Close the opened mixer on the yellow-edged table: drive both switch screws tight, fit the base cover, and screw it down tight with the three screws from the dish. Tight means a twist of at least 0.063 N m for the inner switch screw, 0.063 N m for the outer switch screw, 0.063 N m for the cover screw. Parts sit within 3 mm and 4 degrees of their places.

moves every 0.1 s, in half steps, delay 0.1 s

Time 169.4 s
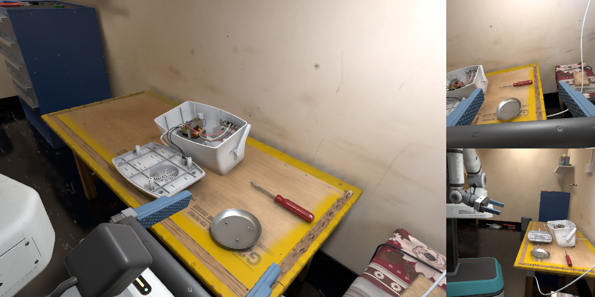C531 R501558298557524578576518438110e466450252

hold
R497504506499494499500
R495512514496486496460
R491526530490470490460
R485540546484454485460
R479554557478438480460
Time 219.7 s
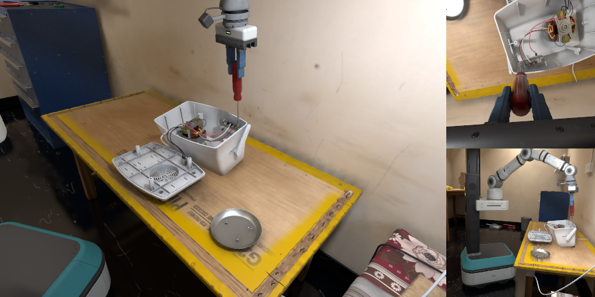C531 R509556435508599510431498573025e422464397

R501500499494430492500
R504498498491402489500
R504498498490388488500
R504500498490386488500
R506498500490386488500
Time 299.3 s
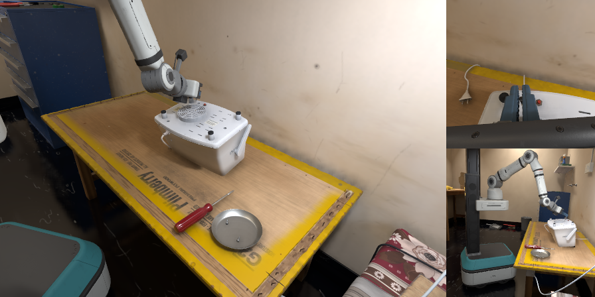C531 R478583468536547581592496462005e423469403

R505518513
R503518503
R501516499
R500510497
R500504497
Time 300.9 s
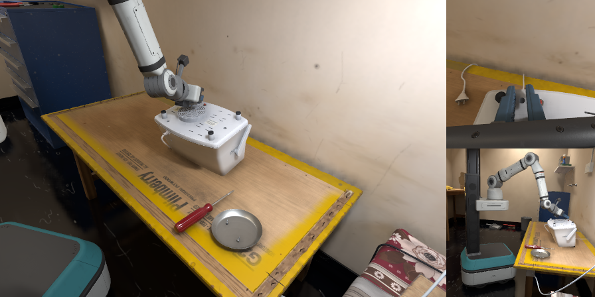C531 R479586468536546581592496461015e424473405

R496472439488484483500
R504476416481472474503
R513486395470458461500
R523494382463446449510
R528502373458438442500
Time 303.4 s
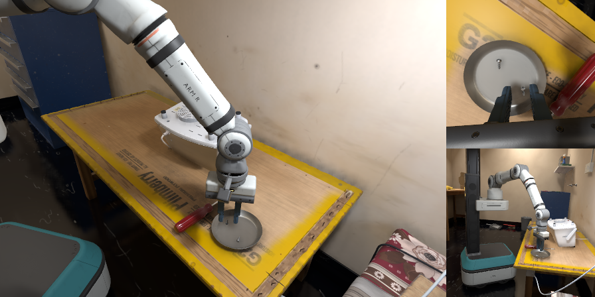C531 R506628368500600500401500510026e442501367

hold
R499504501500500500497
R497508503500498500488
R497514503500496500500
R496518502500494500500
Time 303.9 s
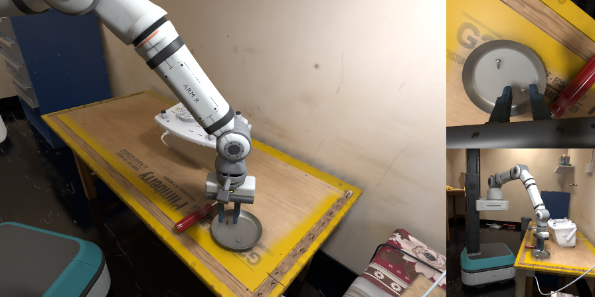C531 R505629368500600500400500510020e442501367

R497520500
R500518500
R500514500
R500508500
R500504500
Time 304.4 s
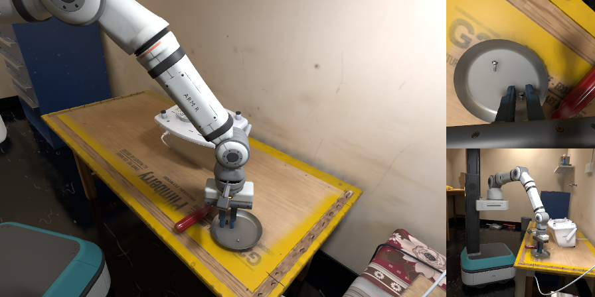C531 R505634368500600500400500507014e443505367

hold
hold
R500500500500500500486
hold
hold
hold
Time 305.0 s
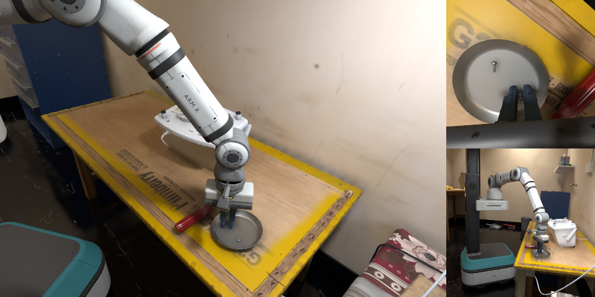C531 R505634368500600500400500507007e443505367

hold
hold
R500494500
R499484501
R497468506504510501500
R496456510509524503500
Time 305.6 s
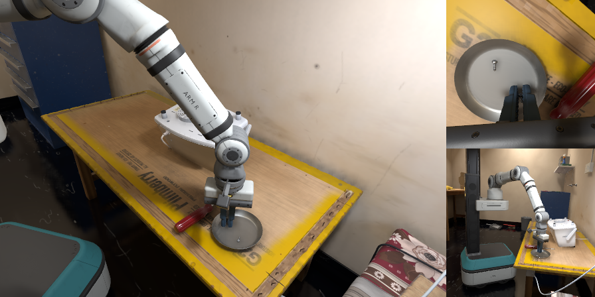C531 R505632368500600501400500508006e442504367

R494446516516544506500
R490442526522564512500
R489440536527580515500
R487440543532592519500
R486438544535596524500
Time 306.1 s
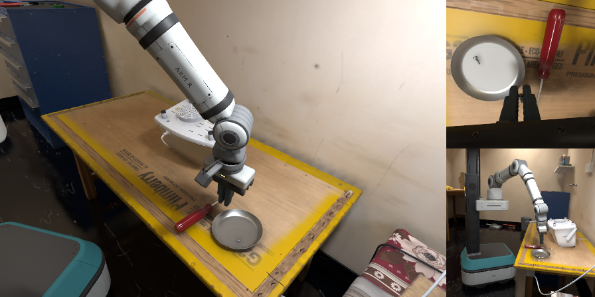C531 R503617375497598519420486558006e440493365

R489438544539596528500
R489438547541592532500
R490438546540590537500
R490436546541590541500
R493436546544588544500
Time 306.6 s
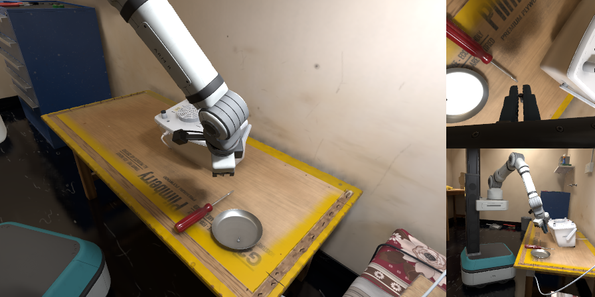C531 R500601387501585552498448585006e436482361

R495438547546584545500
R495442547547580549500
R495450553549576553500
R498460558550572558500
R498476567553570560500
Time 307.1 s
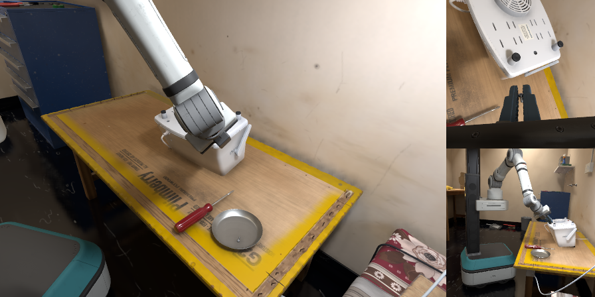C531 R498586400517562577575441531006e433474359

R501488569553566560500
R501498564547556555500
R502502554541546547500
R501502540530532533500
R499502524518520522500
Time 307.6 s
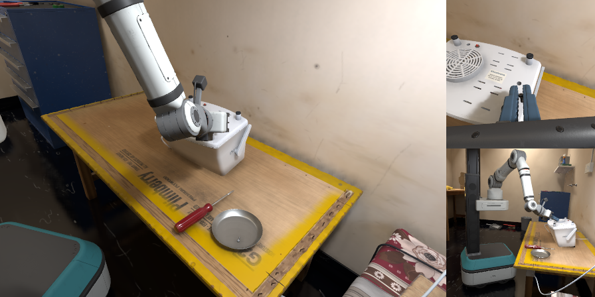C531 R498584416535541585594487468006e434476366

R500502511509510511500
hold
R500500500
hold
R499500501
R505502510
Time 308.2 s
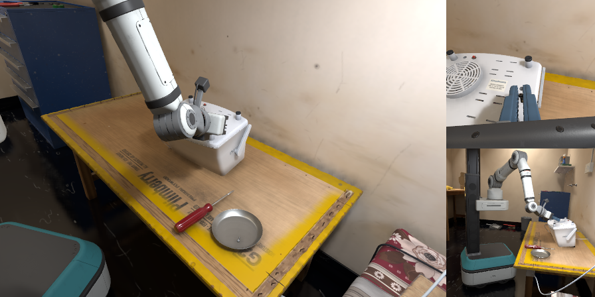C531 R498584418537538584592496461006e435477368

R509502519
R517504535
R521508544
R518516539
R512518525
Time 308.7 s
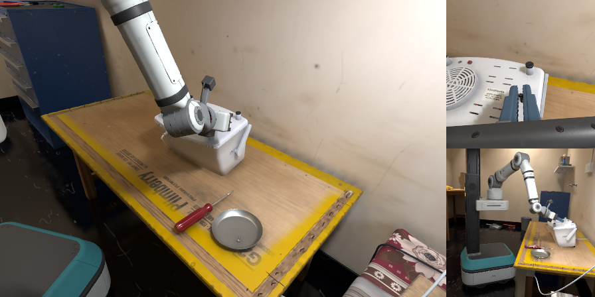C531 R501586426537538585592496462006e436480373

R507520510
R503518503
R499514499
R500508497
R500504497
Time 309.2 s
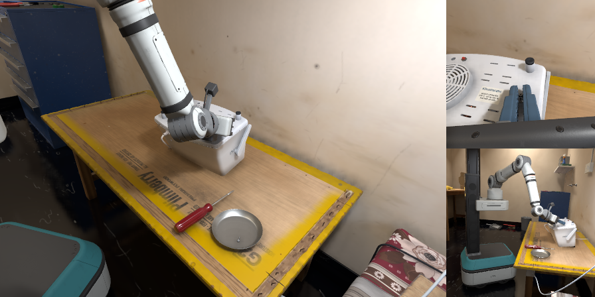C531 R502591428537538584592496461006e437484375

R500502500500500500510
R500500500500500500508
hold
hold
hold
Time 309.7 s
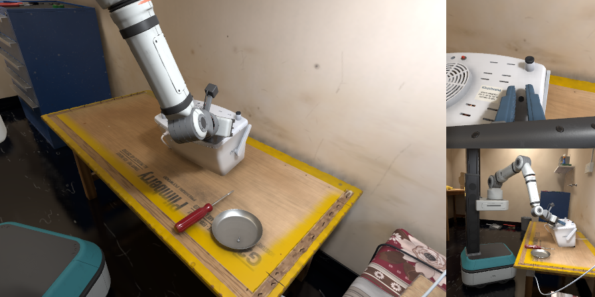C531 R502591428537538585592496461014e437485375

hold
R498494496
R495488490
R492480479497498497500
R490474466494494492500
R491470448485484481500
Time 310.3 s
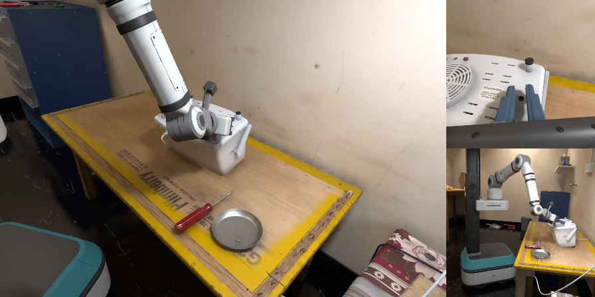C531 R502589426537539584592495462014e437482373

R493472434475472468507
R500486421462458456500
R507502416454446447512
R511520418451438441500
R513536422450432440500
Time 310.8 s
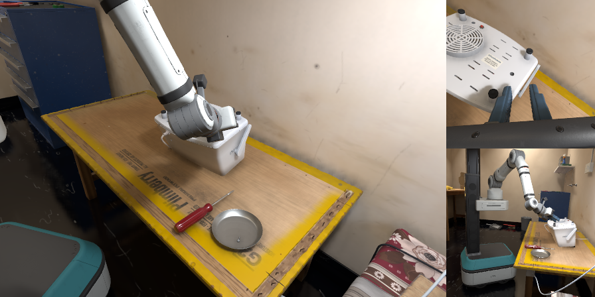C531 R501584408526550583591458497026e434476362

R513550427450428442500
R514558429450426445500
R513562433451424449500
R515562434452420452500
R515562434453418456500
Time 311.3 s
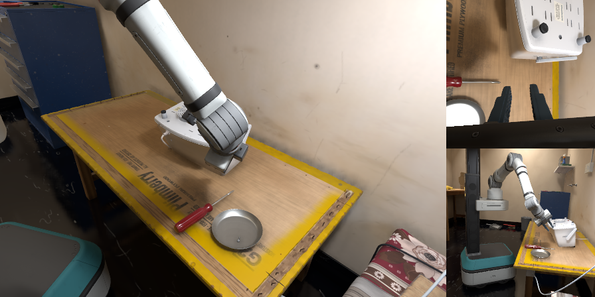C531 R505597389508575566536436568026e437484357

R515562434455416461500
R512562434456412465500
R513562436455410469500
R513562436457408473500
R515562437460408479500
